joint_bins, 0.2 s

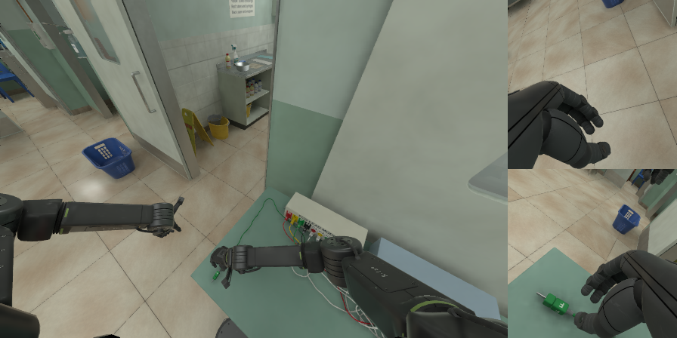R joints 41 7 -101 75 -156 31 -137, 334 141 54, -14 9 -99, 55 84 0, 19, tips 12 23 104, 20 55 106, 5 55 105, -8 34 55, -18 33 50. L joints 82 57 -128 109 -136 64 -26, 432 312 172, 9 -29 -95, -25 -93 26, 17, tips 13 -24 105, 20 -54 105, 5 -54 105, -8 -33 56, -18 -33 50. Torso joints 920. Base. Camera 135 3 813, 70 0 -71, 1 -100 0

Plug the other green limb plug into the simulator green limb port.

123 123 127 121 122 125 129 59 128 128 128 128 128 128 128 128 128 128 128 128 128 128 128 128 128 128 128 128 128 128 53 128 128 128 128 128 128 128 128 128 128 128 128 128 128 128 128 128 128 128
